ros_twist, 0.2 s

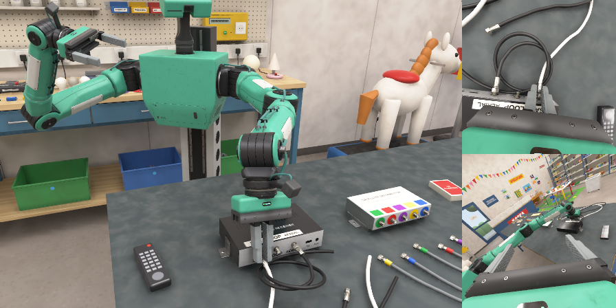R 564 -11 378, 4 98 -19, 95 -10 -31, 110. L 866 478 41, 34 13 -93, 58 -81 9, 11. Camera 1405 548 492, -89 -23 -40, -25 97 1

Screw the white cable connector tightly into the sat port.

right_twist: {linear: {x: 0.000, y: 0.002, z: 0.000}, angular: {x: 0.00, y: 0.00, z: 0.00}}
right_gripper: {position: 0.110}
left_twist: {linear: {x: -0.006, y: 0.014, z: -0.005}, angular: {x: -1.10, y: -0.51, z: -0.02}}
left_gripper: {position: 0.008}
